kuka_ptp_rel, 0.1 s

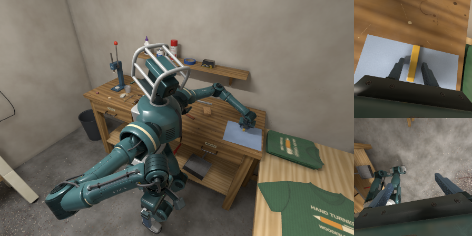R joints 51 97 -17 124 114 -115 35, 269 -398 259, 0 0 -100, 0 -100 0, 110. L joints 92 62 -112 80 -116 84 118, 479 544 21, -4 54 -84, 100 7 0, 46. Torso joints 405. Base. Camera 424 -623 836, -34 73 -59, 89 45 5

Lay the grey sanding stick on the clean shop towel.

L: PTP_REL {A1 1.13, A2 0.49, A3 0.54, A4 0.62, A5 0.11, A6 1.41, A7 -0.70}
